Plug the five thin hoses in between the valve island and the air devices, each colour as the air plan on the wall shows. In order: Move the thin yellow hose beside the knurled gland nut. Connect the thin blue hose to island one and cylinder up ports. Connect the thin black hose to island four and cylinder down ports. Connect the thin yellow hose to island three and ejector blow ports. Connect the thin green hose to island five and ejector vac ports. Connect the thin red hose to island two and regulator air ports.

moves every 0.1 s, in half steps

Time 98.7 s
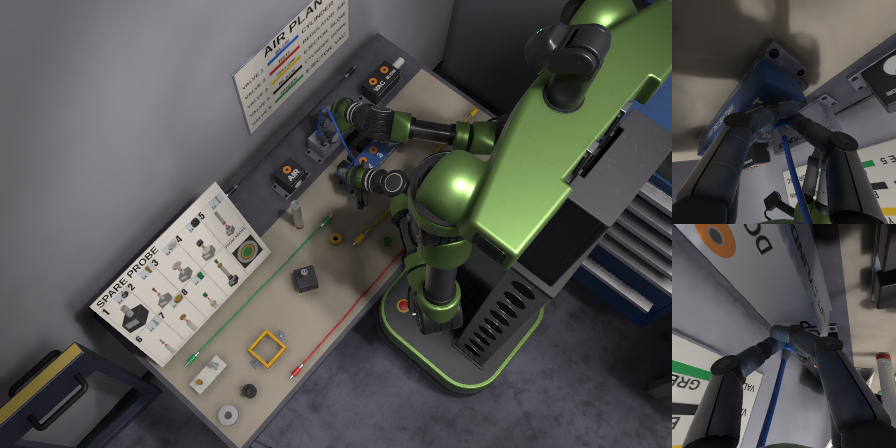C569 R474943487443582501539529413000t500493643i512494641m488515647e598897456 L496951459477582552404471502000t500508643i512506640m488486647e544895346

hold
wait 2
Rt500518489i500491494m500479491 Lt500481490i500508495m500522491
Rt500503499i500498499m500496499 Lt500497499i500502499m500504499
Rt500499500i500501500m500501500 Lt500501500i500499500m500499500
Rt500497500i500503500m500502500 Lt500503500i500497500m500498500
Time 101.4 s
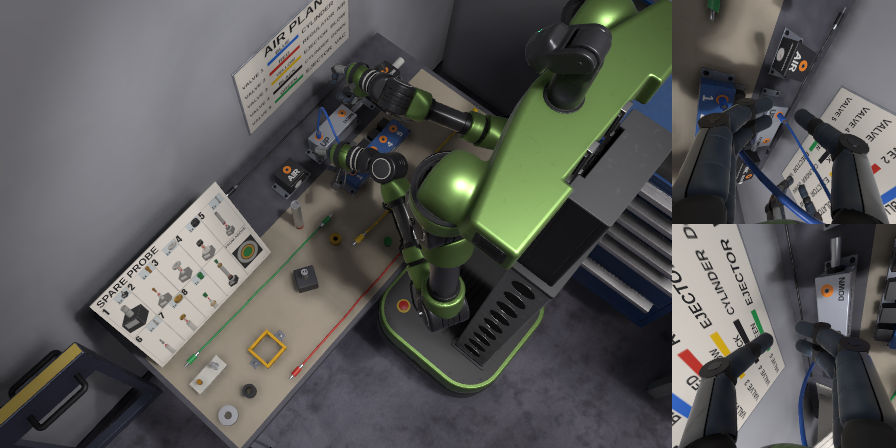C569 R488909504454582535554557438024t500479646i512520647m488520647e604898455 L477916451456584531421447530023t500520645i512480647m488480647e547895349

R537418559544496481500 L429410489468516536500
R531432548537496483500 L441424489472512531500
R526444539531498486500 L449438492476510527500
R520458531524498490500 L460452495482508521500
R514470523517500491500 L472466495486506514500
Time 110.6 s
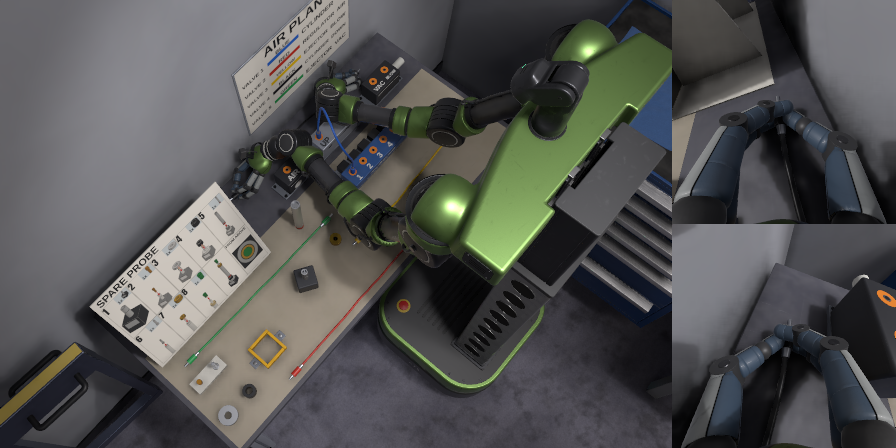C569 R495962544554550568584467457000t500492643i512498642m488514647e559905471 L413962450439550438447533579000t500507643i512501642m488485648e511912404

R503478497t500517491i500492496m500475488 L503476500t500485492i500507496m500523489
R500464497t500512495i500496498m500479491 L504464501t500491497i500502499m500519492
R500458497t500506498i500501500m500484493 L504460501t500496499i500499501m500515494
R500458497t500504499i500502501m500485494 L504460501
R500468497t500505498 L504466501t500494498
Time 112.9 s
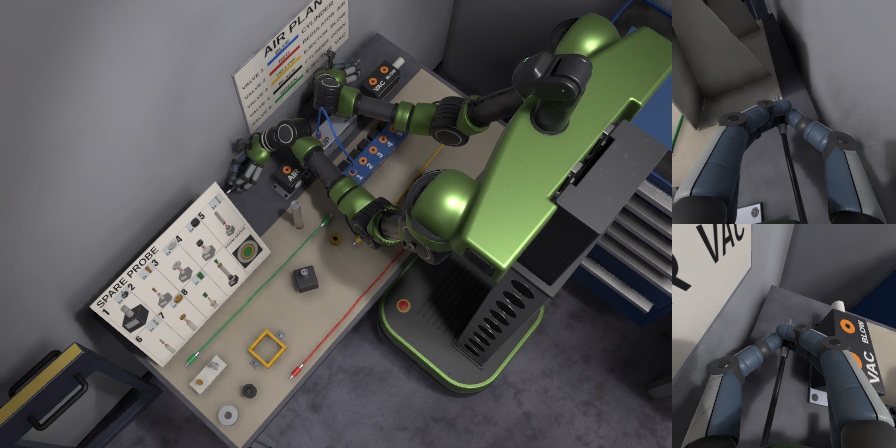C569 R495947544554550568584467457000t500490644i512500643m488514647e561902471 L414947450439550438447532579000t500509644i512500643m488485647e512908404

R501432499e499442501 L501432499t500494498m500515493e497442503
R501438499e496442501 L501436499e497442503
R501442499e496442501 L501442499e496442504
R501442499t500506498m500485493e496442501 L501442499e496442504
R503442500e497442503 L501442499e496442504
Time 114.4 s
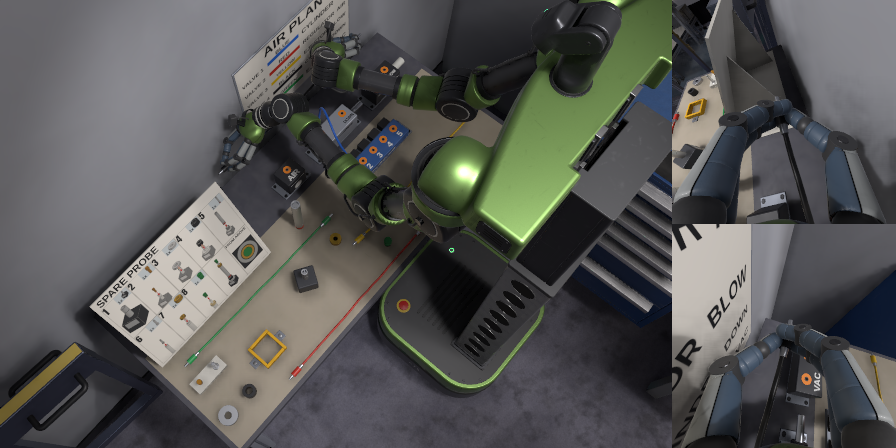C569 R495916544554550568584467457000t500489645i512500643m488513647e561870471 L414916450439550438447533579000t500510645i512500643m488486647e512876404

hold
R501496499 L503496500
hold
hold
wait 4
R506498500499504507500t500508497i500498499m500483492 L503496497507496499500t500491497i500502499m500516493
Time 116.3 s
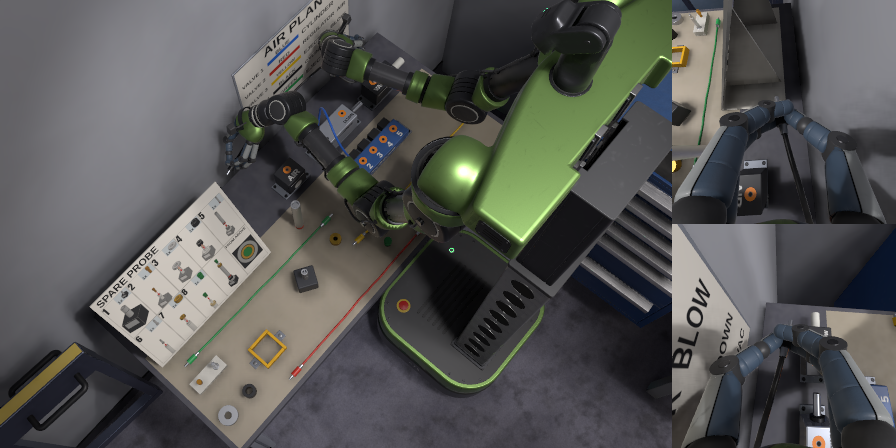C569 R499918544545571555582491444000t500490645i512498643m488513647e569874471 L418916451452572449433508574000t500509645i512501642m488486647e513877400

R524510490497514545500 L534494511541476498500
R530514484499514552500 L544496518547472498500
R537520477500514559500 L554498528551468497500
R542524466499514564500t500514494i500495497m500478489 L564496541555464493500
R545528457495516568500 L572496555555462490500
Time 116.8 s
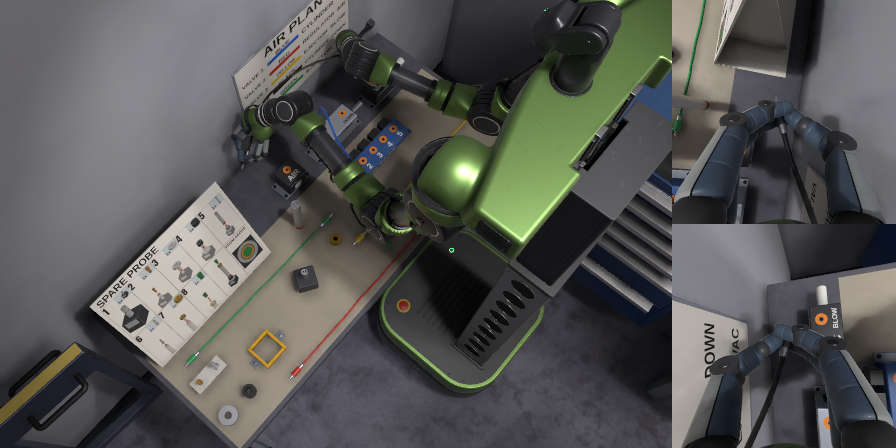C569 R504922540522584550574519436000t500490645i512498642m488513647e584881466 L427916455462587467420487558000t500509645i512501642m488486647e517879397

R545526449491518569500 L575494572555462487500
R541526442482520569500t500512495i500497499m500479490 L578492586552464484500t500488495m500521490
R538524433476522567500 L583492601547470481500
R535522428472522565500 L588492613539476483500
R533522421471520561500 L597494621527486490500
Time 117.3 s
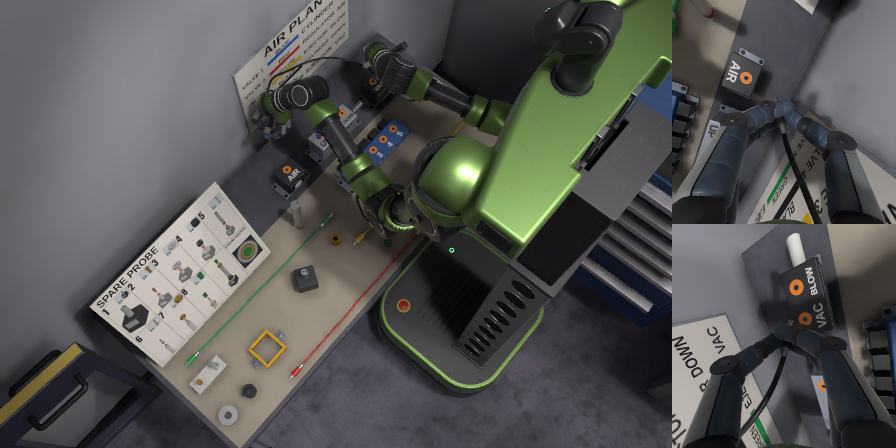C569 R511928528486591539550541423000t500490645i512498643m488513647e606885456 L443915473477597492407481532000t500509645i512501642m488486647e519878401

R533520415472516554500 L605496624516496498500
R532520411475510545500 L614498618506506508500
R532522408480506537500 L619502610500514517500
R528526404483500531500 L626512594503518523500
R526530399483498526500 L628522578513518521500
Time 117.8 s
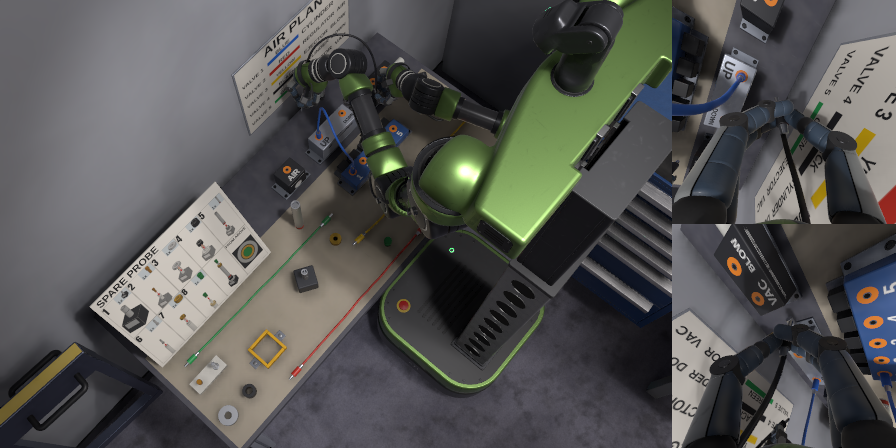C569 R516932511460588526530540414000t500490645i512498643m488513647e624884449 L465915497472596498409474533000t500509645i512501642m488486647e525876411

R522528404482498524500 L615538552531510511500
R519526412479500521500 L596552528548502497500
R515522428477502517500 L569558504558492484500t500486494i500505498m500522489
R511518443477504514500 L549558493559488477500t500487494
R508516455480506511500 L534552486555486473500t500488495i500504498m500521490
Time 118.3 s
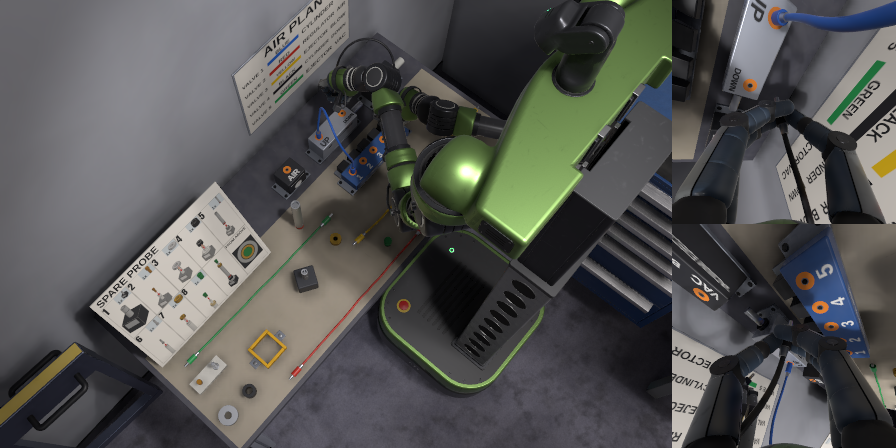C569 R520937494448584515525532408000t500490645i512498643m488513647e635882447 L483925504472592526409466525000t500509645i512502642m488486647e532880401

R508516463483506509500 L525546483549486473500
R510518470484506507500 L521540481541486476500
R508522477487504504500 L517536483534488480500
R508524483490504504500 L513536484525492483500
R506526486493502501500 L510534487518494487500
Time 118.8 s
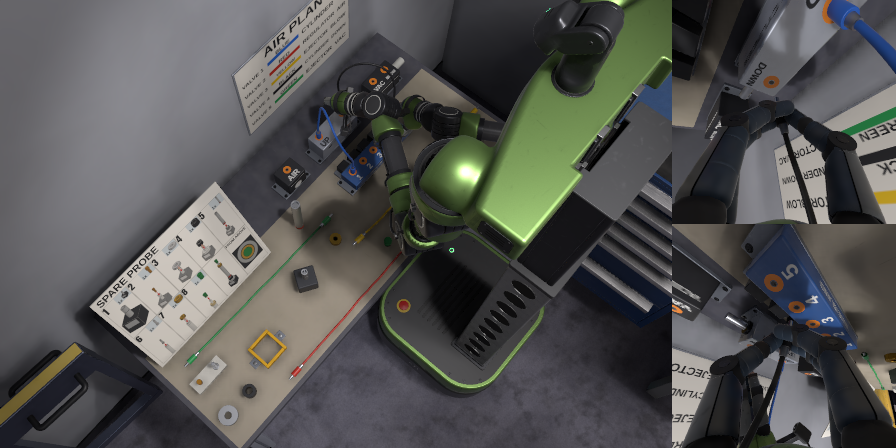C569 R521941488444582508520523405000t500490645i512498643m488513647e638881448 L488933502483585549403476508000t500509645i512502642m488486647e534884389

R504520490 L506524491
L504514493
R501504499
hold
R501500499 L501498499
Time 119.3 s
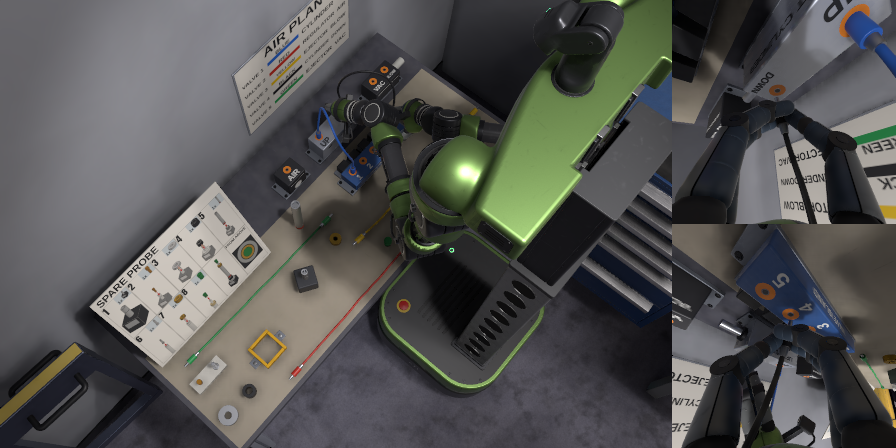C569 R521944487444582507519521404000t500490645i512498643m488513647e638881448 L488937501485584553402479505000t500509645i512502642m488486647e535884387

hold
hold
hold
R500500497503502500500 L500500500497500503500
R499502499504502499500 L500504500497498506500
R497504497506502497500 L501504501496498507500
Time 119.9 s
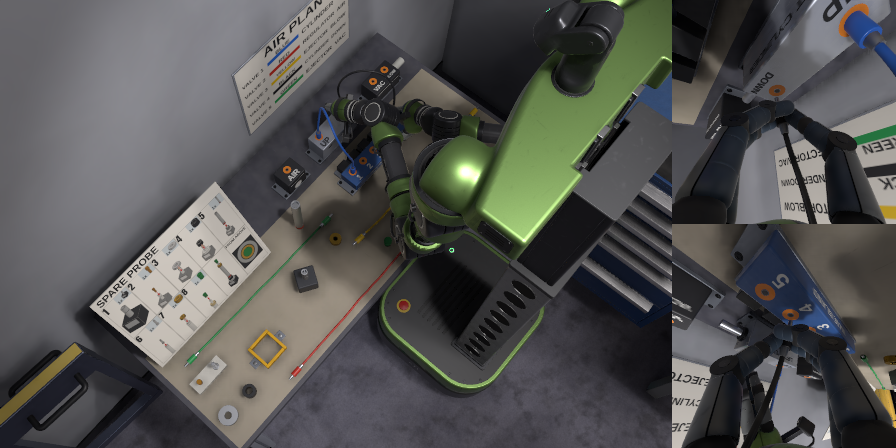C569 R521944487444583508519522404000t500490645i512498643m488513647e638882448 L488937501484584552403478506000t500509645i512502642m488486647e534884388

R497504497506502497500 L501506501496498507500
R499504499506502497500 L501504501494498506500
R500504497504502499500 L500506500494498506500
R500506497504502499500 L501506499496498504500
R500508497504502499500 L501506499496498504500
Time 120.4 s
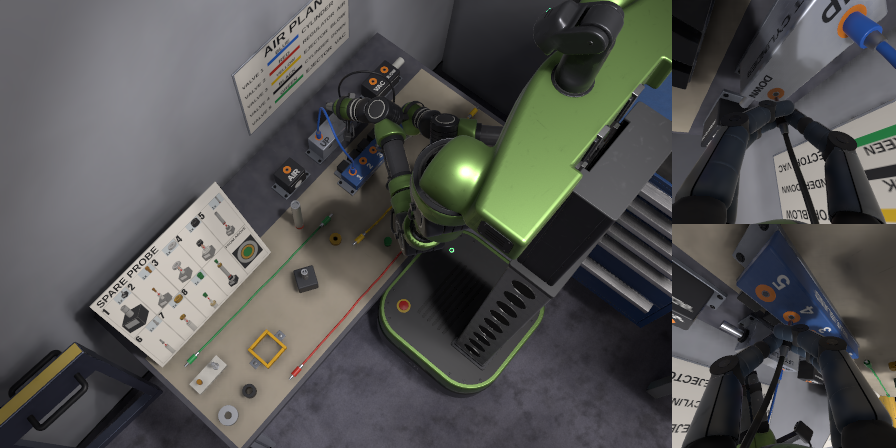C569 R521945487446583512518525405000t500490645i512498643m488513647e637882449 L488938502480585549403474505000t500509645i512502642m488486647e534884390

R500510497 L501508499
R500512497 L501510499
R500512497 L500512500
R500512497 L501512499
hold
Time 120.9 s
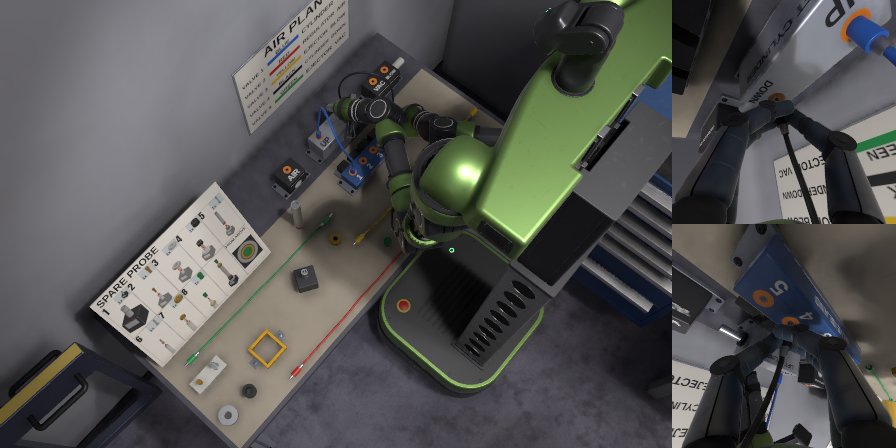C569 R521948487446583513517526405000t500490645i512498643m488513647e636882450 L488940502479585548404473505000t500509645i512502642m488486647e534883391

R501506499t500513494i500496497m500477488 Lt500486494i500505498m500522489
Rt500517492i500493495m500475486 Lt500482491i500507496m500525487
Rt500520490i500490494m500472485 Lt500479489i500510494m500527485
Rt500524487i500489493m500470483 L500504500500500500500t500476486i500512492m500530483
Rt500527485i500487492m500468481 Lt500473484i500514491m500532481
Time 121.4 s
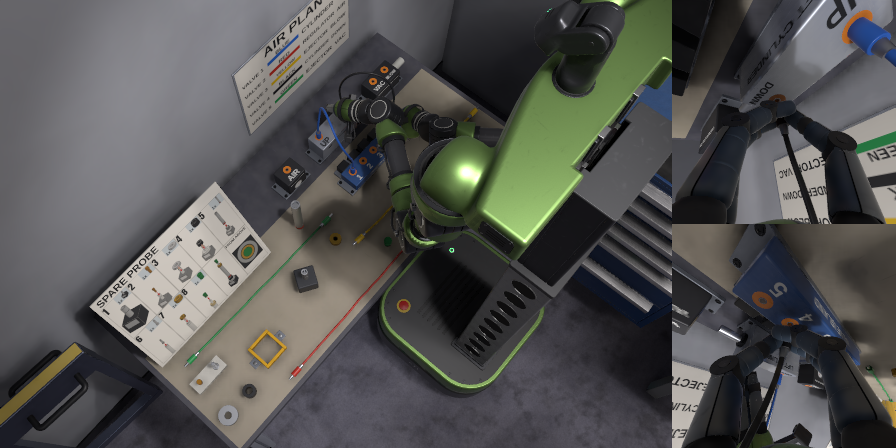C569 R521948487446583513518526405000t500490644i512496641m488512646e636882450 L488941502479585548404473505000t500509644i512504641m488487646e534883391

Rt500529482i500485491m500465479 Lt500470481i500515490m500535479
Lt500471482
Ri500487491m500465478
Rt500528483
L500504497
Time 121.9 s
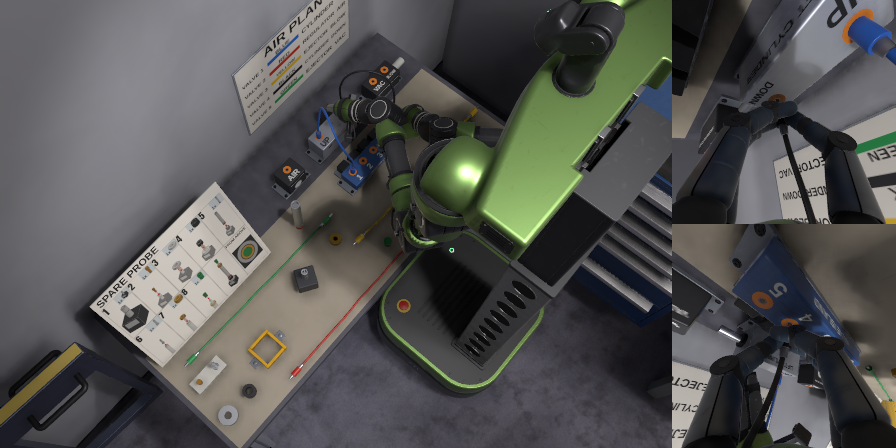C569 R521948487446583513518526405000t500491644i512494641m488513646e636882450 L488941502479585548404473505000t500508644i512505641m488487646e534883391

R500506500499500499500 L500506497
R500510500 L500510497
R500514500 L500516497
R500520500499500499500 L500520497
R499522501 L499524496
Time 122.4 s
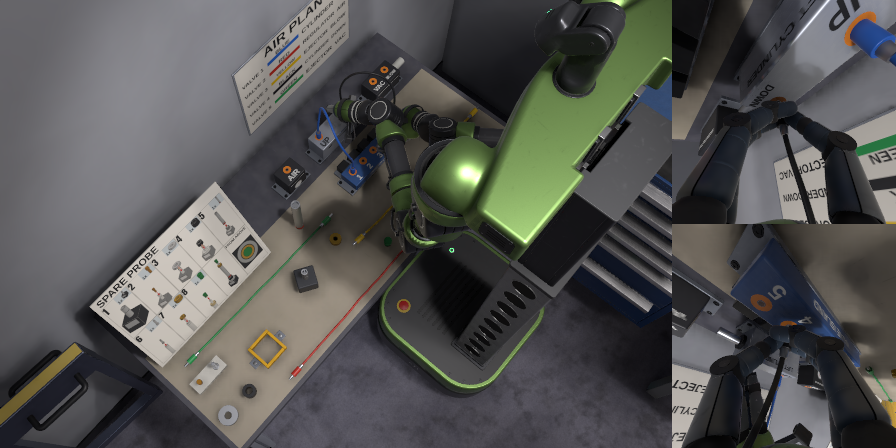C569 R521949487446583512518526405000t500491644i512494641m488512646e635882450 L488942502478585548404473505000t500508644i512505641m488487646e534883391

R501526501 L497526497
R501528501 L499530496
R501530501t500532478m500470484 L497530497
L497528497t500468478m500530485
hold
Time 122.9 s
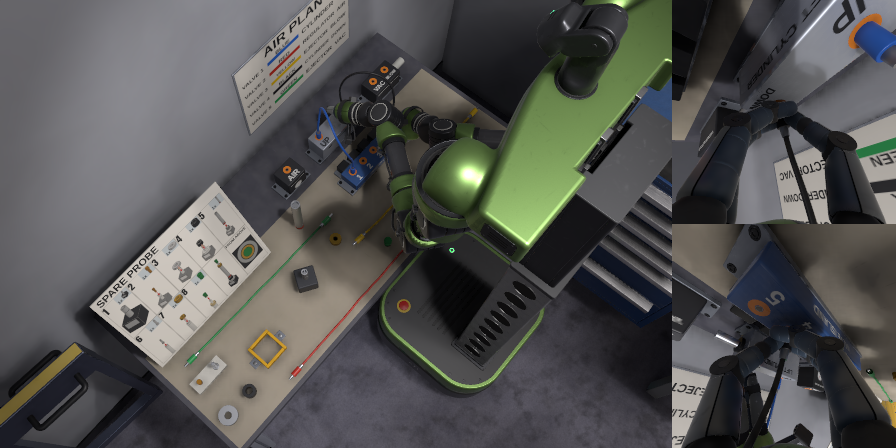C569 R521951487445583512517526405000t500492643i512494640m488513646e634882450 L488943502478584549404473504000t500508644i512505641m488487646e534883391

hold
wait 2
L496524496
hold
L494526494
L494526492
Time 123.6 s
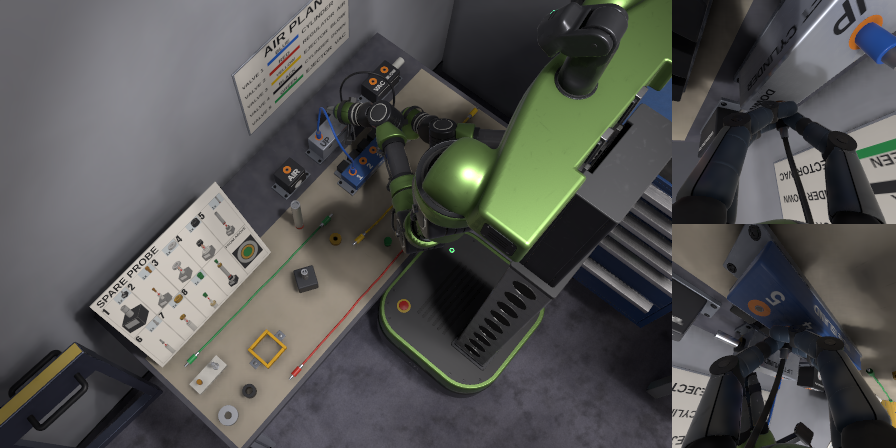C569 R521951487445583512517525405000t500492643i512494640m488513646e634883450 L488943501479584549404473504000t500507643i512505641m488486646e534883391

hold
L493520493
hold
hold
hold
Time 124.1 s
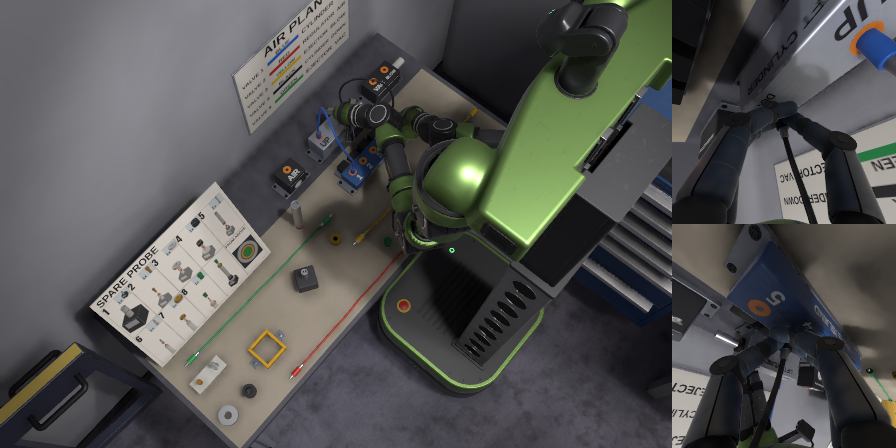C569 R521951487445583512518525405000t500492643i512494640m488513646e634883450 L488944501479584550404473505000t500507643i512505641m488486646e534883391

hold
R500512500 L493512496
R500502500 L494504497
R499496499 L494496497
R497490500 L496492499
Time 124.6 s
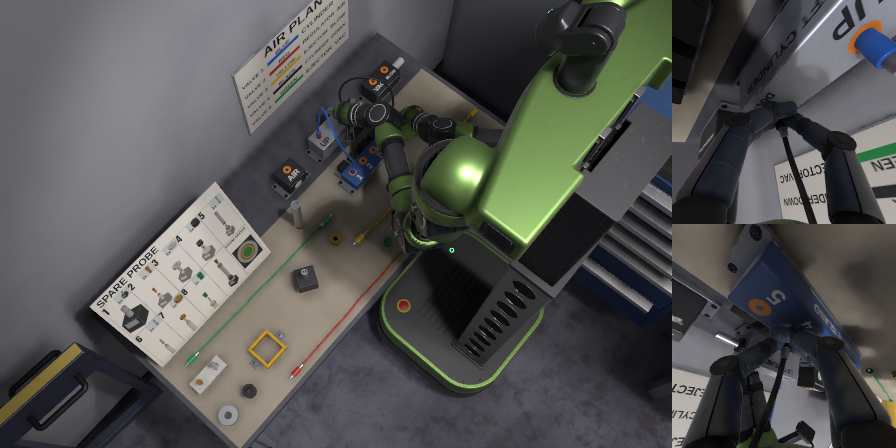C569 R521951487446583512518525405000t500492643i512494640m488514646e635883450 L488944501479585549404474505000t500506643i512505641m488486646e534883391

L496492499
Rt500528482i500489493m500470485
R499492499t500528481m500468484 Lt500472480m500533483
Rt500529480i500487491m500467482
hold
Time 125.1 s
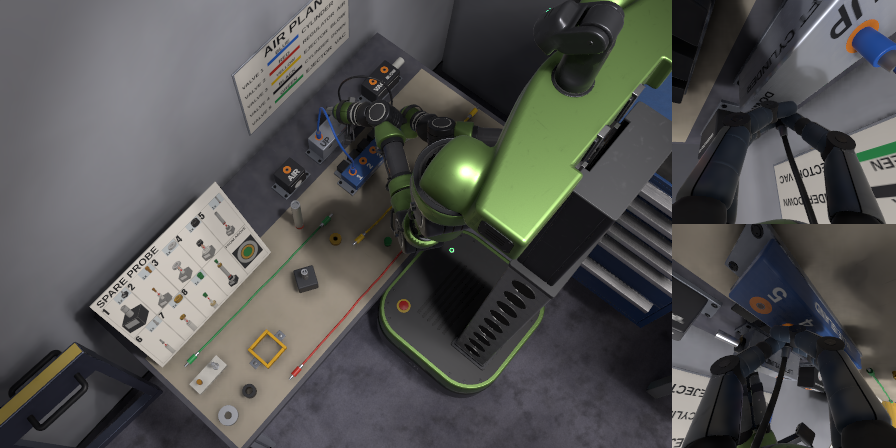C569 R520950488447584512518525405000t500493643i512494640m488515647e635883450 L488943501479585548404474505000t500505642i512505641m488485647e534883391

hold
R500498497500500500500 L500498497500500500500
hold
hold
hold
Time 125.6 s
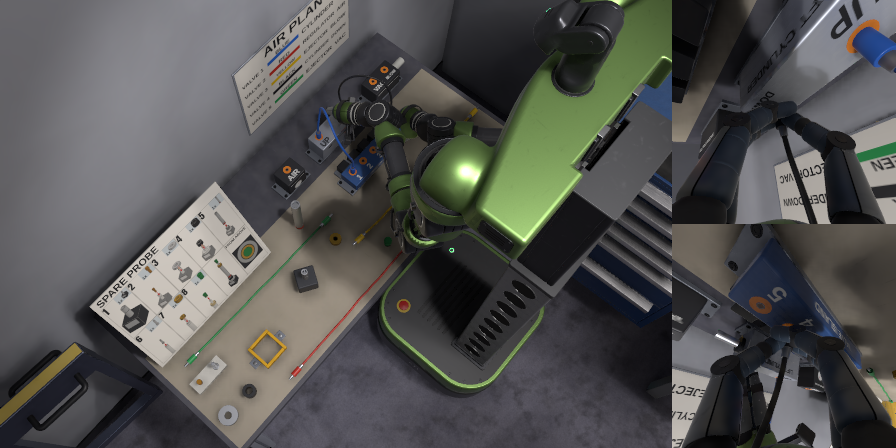C569 R520950488447584511518524405000t500493643i512494640m488515647e634883450 L488943501480585548404474505000t500505642i512505641m488485647e534883391

L500498497
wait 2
Rt500528480i500488491 Lt500474481i500513491
Rt500520487i500492494m500475488 Lt500481487i500509494m500523489
Rt500505497i500499499m500492498 Lt500496497i500501499m500507498
Rt500497500i500502500m500501500 Lt500503500i500497500m500499500
Rt500496500i500504500m500502500 Lt500504500i500496500m500498500
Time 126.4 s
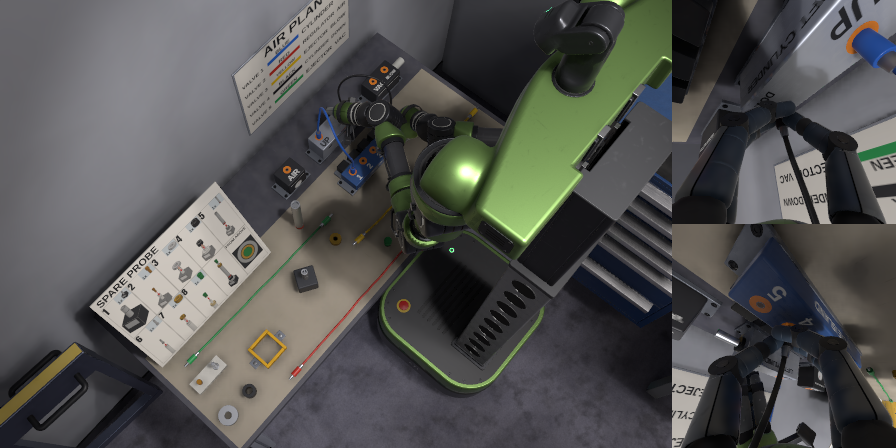C569 R520950487446584511518524405000t500490643i512496640m488516648e634883450 L488943501479585548404474505000t500507642i512503640m488484647e534883390

Rt500496500i500505501m500503500 Lt500505500i500495501m500497500
Rt500495500i500508501m500504499 L500500500t500506500i500492502m500496500
R501502499t500493501i500516504m500504499 Lt500510502i500482505m500495499
Rt500494502i500516505m500500499 Lt500510502i500482505m500497499
R503500497i500513505 L503498497t500507502i500486504m500501499
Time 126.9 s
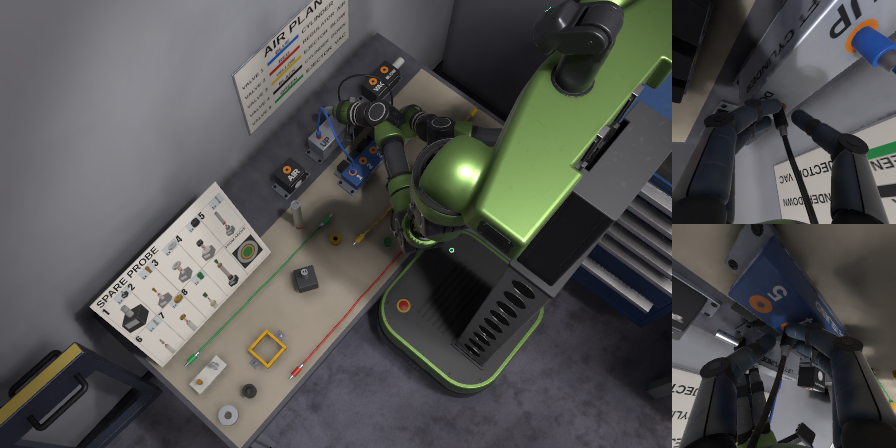C569 R520950488447584511518525405017t500482644i512513645m488519647e634883450 L488943501479585548404474505018t500518643i512487644m488479646e534883391

R504492496t500498501i500508503 L504492496t500504502m500503500
R508482494501500501500 L507486493i500494502
R516468493i500503501 L508470486t500500501i500494502
R524456493503500500500 L511456480497500503500i500497501
R534454497504498496500i500500501 L515452476487502504500i500500501
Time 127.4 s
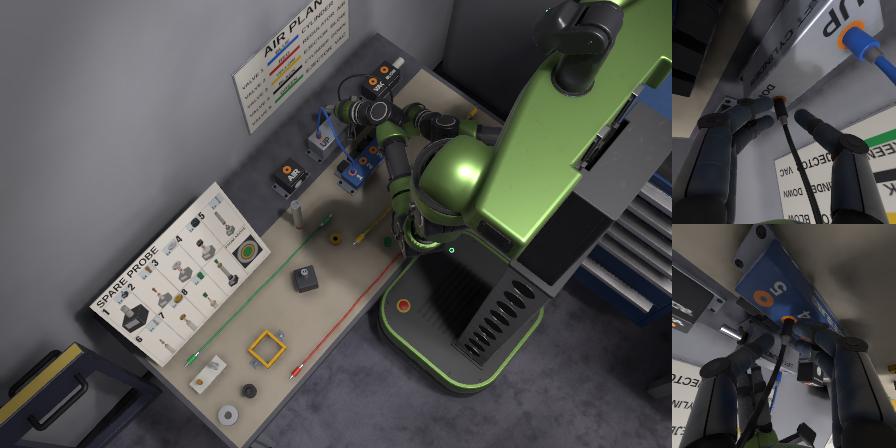C569 R523945487446584512518525405021t500481645i512518647m488518647e637882450 L489938499479586547404473505022t500520645i512480647m488482647e535884388

R545460503507496493500i500499500 L522456472476504507500i500501500
R552470510511494489500i500499500 L528466472465508510500
R558482515515490484500 L534476466455512512500t500499500i500502500
R568490522521484479500 L538482453448516513500i500501500
R575494526528480472500 L541486436445520513500
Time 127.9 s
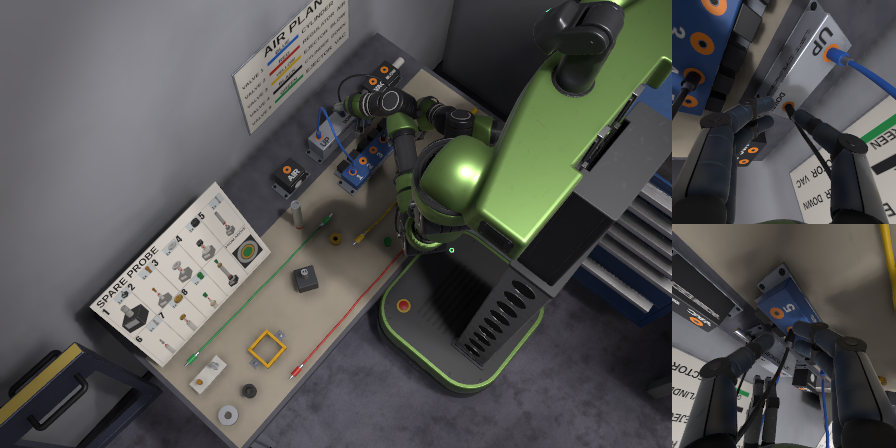C569 R534941490454587517527532409020t500481645i512518647m488518647e646879447 L495933492474594524407469520021t500519645i512482647m488482647e536884389

R582496528535474464500 L540492416446524512500
R584496529538472459500 L540500402451530510500
R582498531541472453500 L539508392452534509500
R581498532541472447500 L536516387452540509500
R579504533539474443500 L533520387449542509500
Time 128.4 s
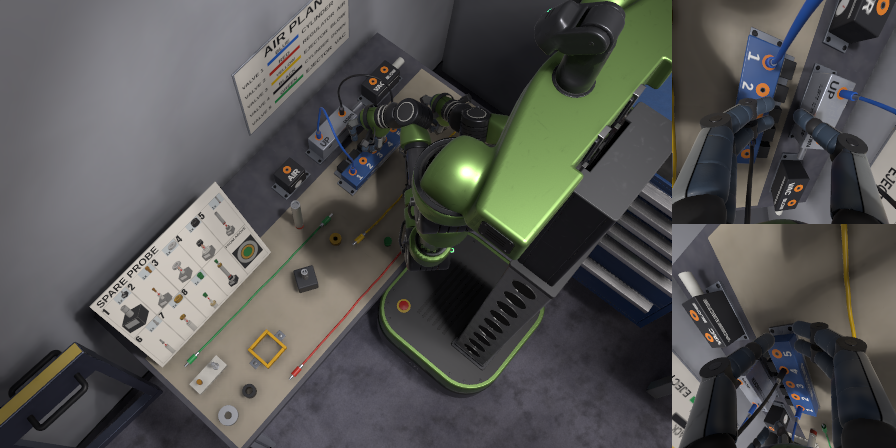C569 R551940497477591534555541427020t500481645i512518647m488518647e653875442 L503934471470595498417475550020t500519645i512482647m488482647e538885379

R578508532536478443500 L528524390446542509500
R575510532534480443500 L522526392443538509500
R572512532531482443500 L513526392442532510500
R569514532528484440500 L504528385442524513500
R568516534525484438500 L495528380444516514500
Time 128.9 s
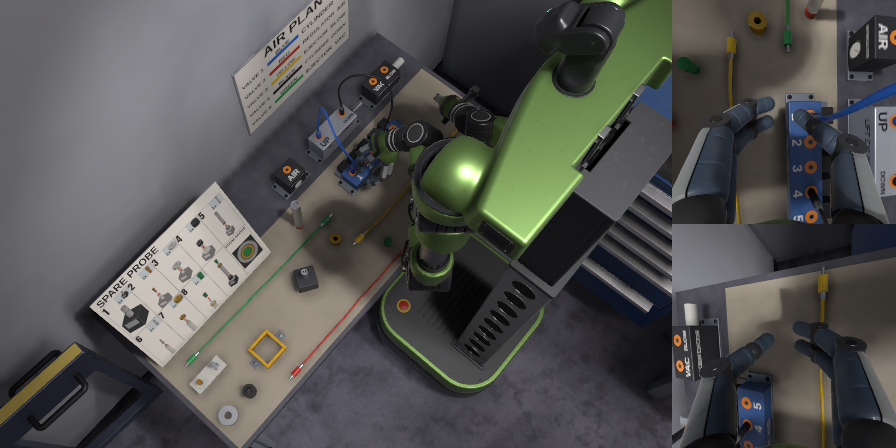C569 R566943504507585553578528444020t500481645i512518647m488518647e655874441 L506939449459586470433494574020t500519645i512482647m488482647e539885367

R565516531524486433500 L486532374446508514500
R561518529518488431500 L484532377452504514500
R554518525515490431500 L484530388453506513500
R547516521512490433500 L488528401455510512500
R538516515508492438500 L491526421456514510500
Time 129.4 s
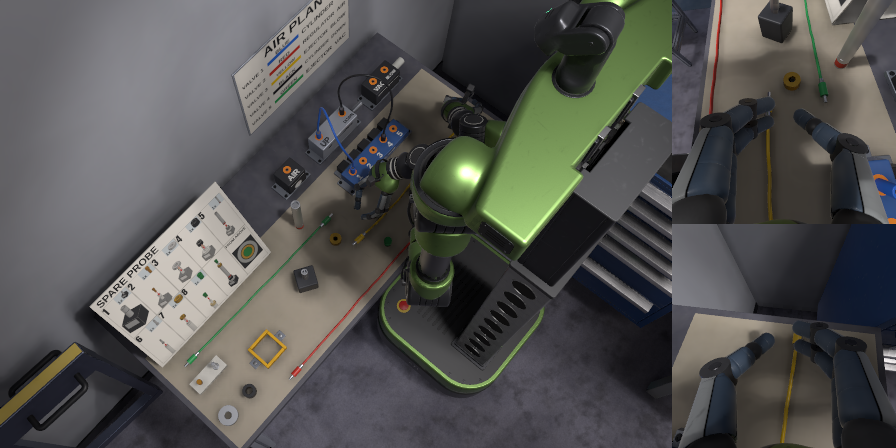C569 R579946510538567564588495453020t500481645i512518647m488518647e650876442 L503945426449568447437513576020t500519645i512482647m488482647e538885359

R530516510505492446500 L495524436459516507500
R521518507503494455500 L498524453462516504500
R517520506501494462500 L500524466466516503500
R513524504501494470500 L501528476473514502500
R510526501501496479500 L501528484480510500500
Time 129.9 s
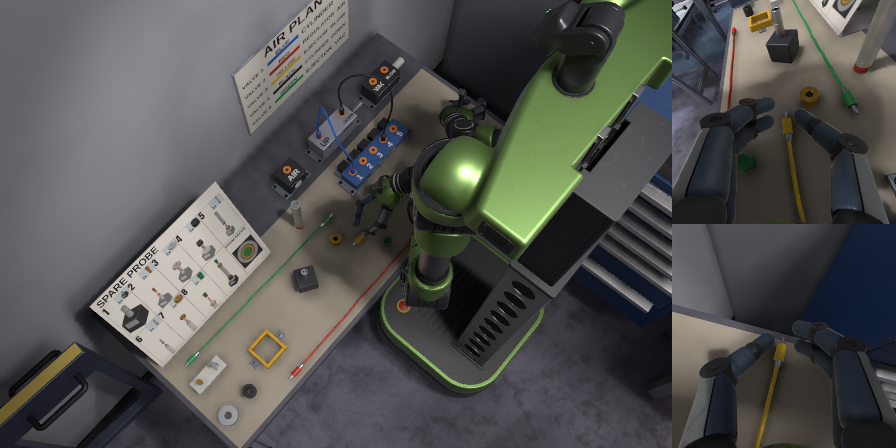C569 R583950511552552567585471456020t500481645i512518647m488518647e644879444 L502949417441552438445530578020t500519645i512482647m488482647e537885358

L501520490
hold
hold
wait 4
R499502499
hold
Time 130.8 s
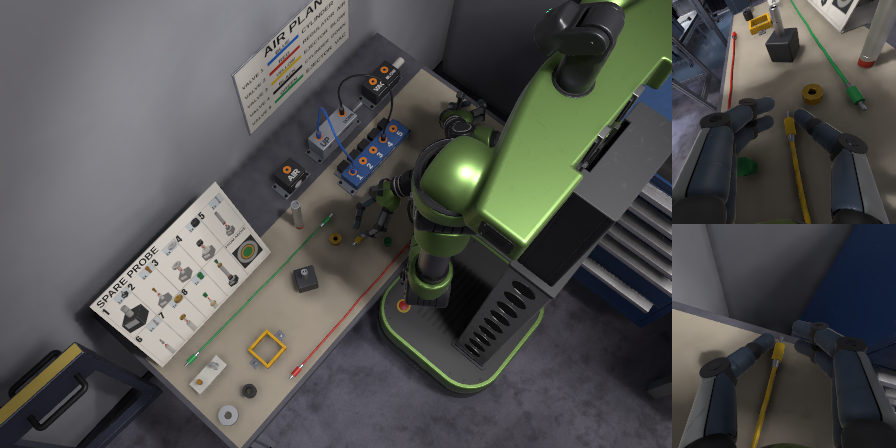C569 R583952511554550568584468457020t500481645i512518647m488518647e643880445 L502951416440550437446533577020t500519645i512482647m488482647e537885358

hold
hold
R500502500 L501502499
R500514497 L500516497
R500528497 L500532497500502500500
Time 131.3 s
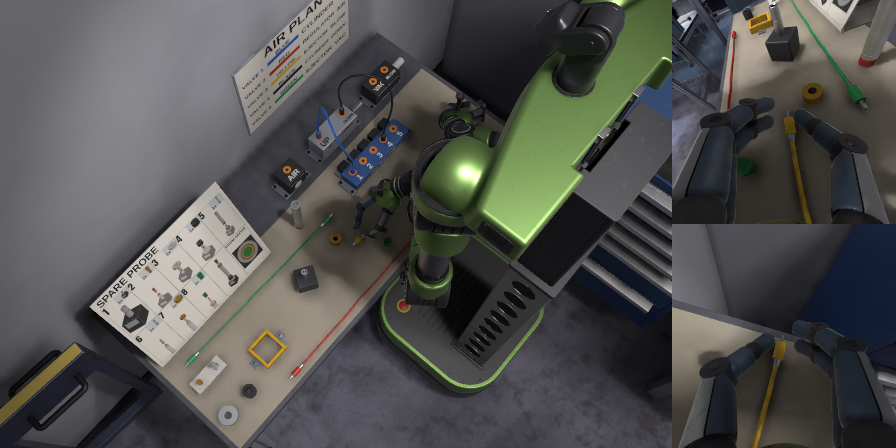C569 R583953511554550568584468457020t500481645i512518647m488518647e642880445 L502952416440550437446533577020t500519645i512482647m488482647e537885359

R499538496 L500544497
R500542497 L500548497
R500540497 L499542499500502500500
R501532499499500499500 L499534499501504501500
R501520499 L499520501503506500500
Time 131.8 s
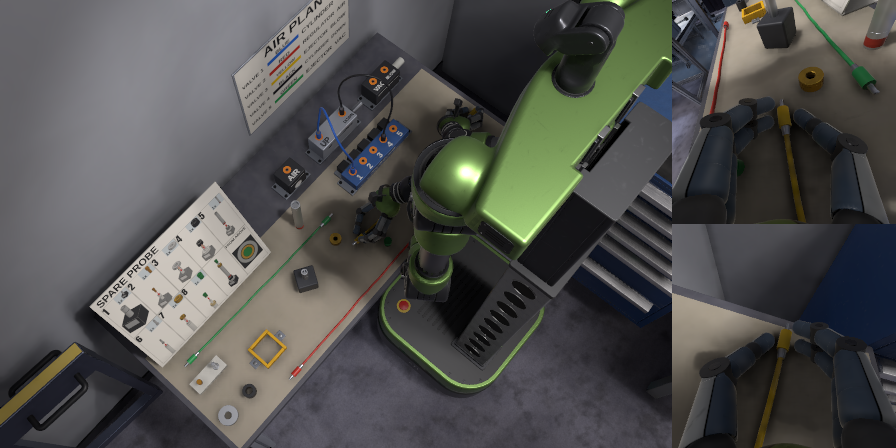C569 R583961511554550568584467457020t500481645i512518647m488518647e639881447 L502961416439549438447533578020t500519645i512482647m488482647e538885362

R501510499 L499510501501508499500
R500506497500500500500 L499504501501510499500
R499504499 L499504501500510500500
Rt500500501
Lt500502501
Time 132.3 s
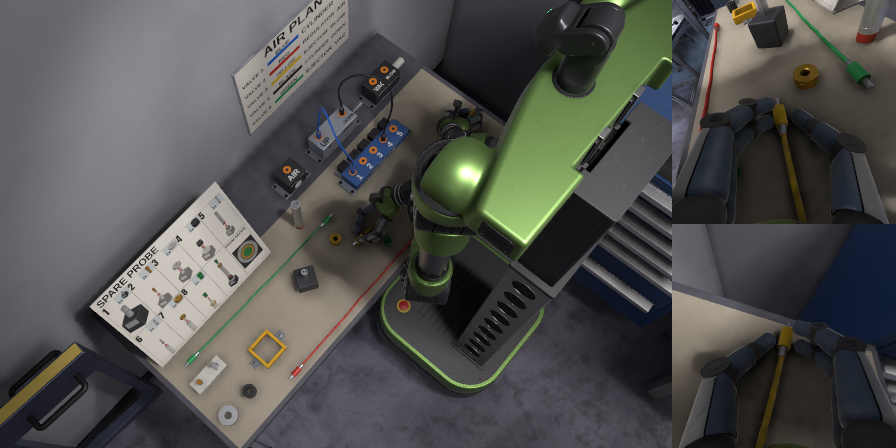C569 R583962511554550568584467457019t500482645i512518647m488518647e638881447 L501962417435550442452532581018t500517645i512482647m488482647e537885361

Rt500499501 Lt500503501
Rt500498501
Lt500504502
Rt500497501 Lt500505502
Rt500504501i500494500m500495500 Lt500497501i500505500m500505500
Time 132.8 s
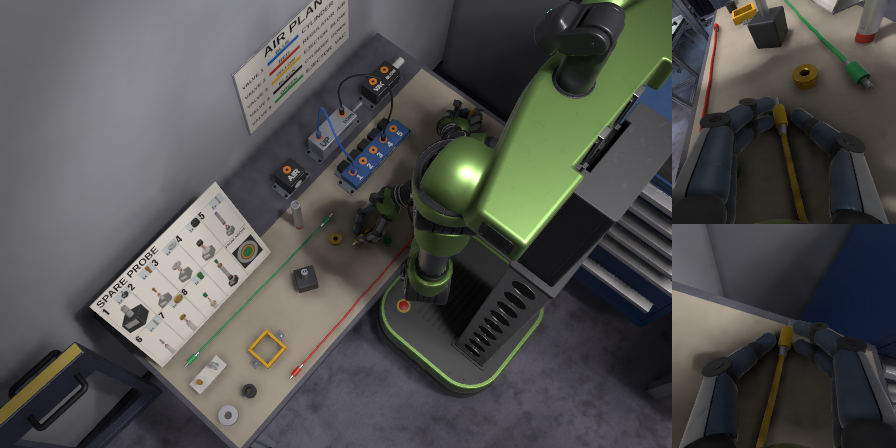C569 R583962511554550568584468457019t500482645i512518647m488518647e638881447 L501962417435550442452532582018t500517645i512482647m488482647e537885361

Rt500504500 Lt500496501
Rt500505500i500494499m500495500 Lt500496500i500505500m500505500
Rt500505500i500494500m500495500 Lt500495500i500506500m500505500
Rt500502500i500494500m500499500 Lt500499500i500506500m500501500
Rt500499500i500495500 Li500506500
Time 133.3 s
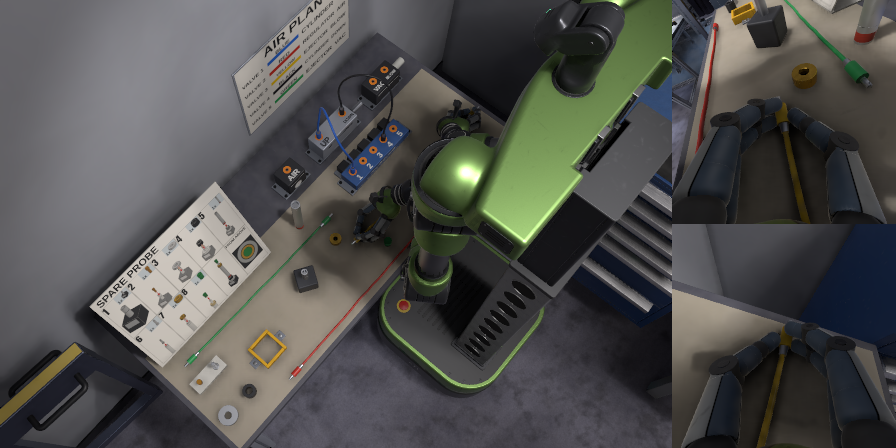C569 R583962511554550568584467457007t500487646i512508647m488514647e638881447 L501962417435550442452532582008t500513646i512490647m488486647e537885361

Rt500502499i500499499m500498499 L500502497i500506500
Rt500511496i500494497m500490497 Lt500495498i500503498m500505498
Rt500520490i500487493m500484493 Lt500485493i500509495m500512495
Rt500524487i500483491m500478490 Lt500477488i500514492m500519492
R501496499t500518490i500490494m500479490 L501496499t500478488i500514493m500522490
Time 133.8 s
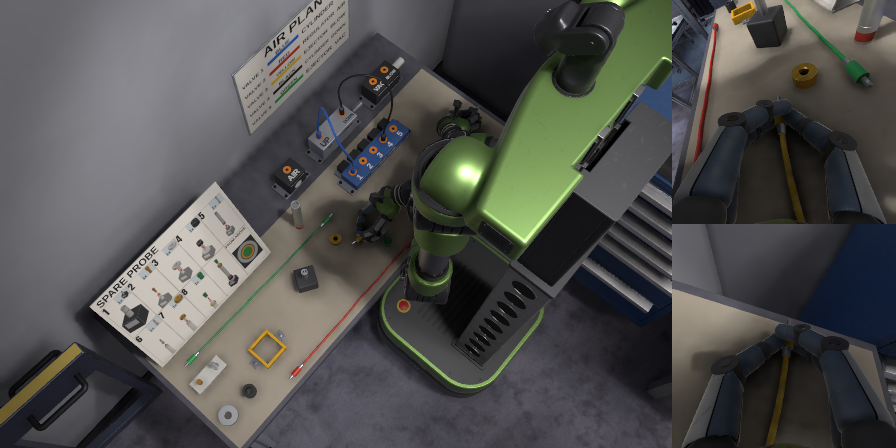C569 R583962511554550567584467457000t500493643i512499642m488515647e638881447 L501962417435550442452532582000t500507643i512500643m488485647e537885361

R501488499t500511496i500497499m500482493 L501488499t500481489m500524489
R500476497t500505498i500501501m500486495 L501478499t500482490
R497466497t500506498 L503466500t500487494i500504498m500521491
R499460496 L503462500t500493498i500499500m500516494
R500460497 L504460501t500495498m500514494
